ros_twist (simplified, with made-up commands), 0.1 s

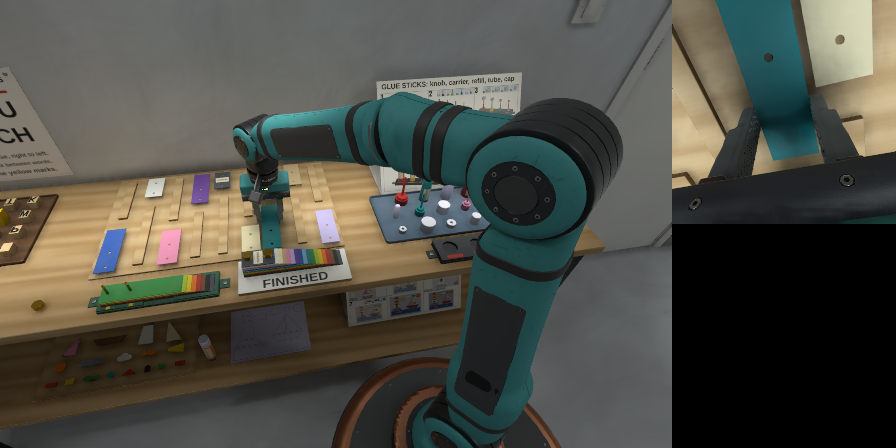R 590 311 809, 0 0 -100, 10 100 0, 43. Camera -89 344 1448, 67 -21 -71, -27 -96 2

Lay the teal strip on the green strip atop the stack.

twist: {linear: {x: -0.026, y: 0.044, z: 0.162}, angular: {x: 0.00, y: 0.00, z: -0.26}}
gripper: {position: 0.038}
